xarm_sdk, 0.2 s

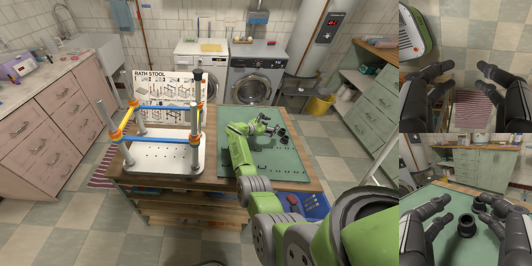R 644 -540 76, 20 -95 -24, -98 -21 0, 44, tips 18 -30 147, 18 30 147, -18 30 146, -18 -29 147. L 162 585 20, 0 0 -100, 26 97 0, 34, tips 18 25 146, 18 -25 146, -18 -25 147, -18 25 147. Base. Head -13 46. Camera 111 -18 674, 68 -16 -72, -23 -97 0
right.set_servo_cartesian([643.6, -540.2, 75.8, 179.5, -76.2, -77.5])
right.set_gripper_position(295)
right.move_thumb(18.2, -30.0, 146.8)
right.move_index(18.4, 29.8, 146.8)
right.move_middle(-18.4, 29.8, 146.4)
right.move_ring(-18.4, -29.2, 146.8)
left.set_servo_cartesian([162.4, 584.6, 19.9, 179.9, -0.2, 165.1])
left.set_gripper_position(231)
left.move_thumb(18.2, 25.1, 146.5)
left.move_index(18.4, -25.2, 146.4)
left.move_middle(-18.4, -25.0, 146.5)
left.move_ring(-18.4, 25.0, 146.5)
base.move(0.0, 0.0, 0.0)
head.move(-13.5, 45.8)

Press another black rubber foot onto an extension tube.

right.set_servo_cartesian([644.4, -545.0, 54.9, 179.8, -76.1, -77.7])
right.move_thumb(18.1, -29.9, 146.8)
right.move_index(18.4, 29.5, 147.0)
right.move_middle(-18.4, 29.9, 146.4)
right.move_ring(-18.4, -30.0, 146.7)
left.set_servo_cartesian([162.3, 584.8, 19.7, 179.9, -0.2, 165.1])
left.set_gripper_position(233)
left.move_thumb(18.2, 25.3, 146.5)
left.move_index(18.4, -25.5, 146.5)
left.move_middle(-18.4, -24.7, 146.6)
left.move_ring(-18.4, 24.6, 146.6)
